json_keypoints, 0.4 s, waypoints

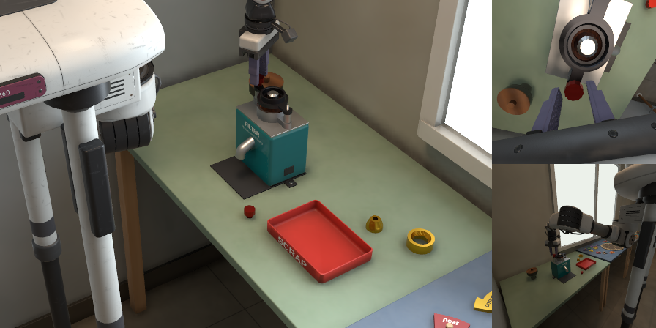R 688 215 226, 0 0 -100, -87 -50 0, 36. Base. Camera -245 -1120 1212, 44 66 -61, 83 -55 2
{"arm": {"points": [687.8, 215.4, 345.7, 712.3, 229.0, 225.7, 663.9, 201.4, 225.7]}, "base": [0.0, 0.0, 0.000]}

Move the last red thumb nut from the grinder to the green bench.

{"arm": {"points": [687.9, 215.8, 345.1, 715.8, 218.0, 225.1, 660.3, 213.1, 225.0]}, "base": [0.0, -0.1, 0.000]}
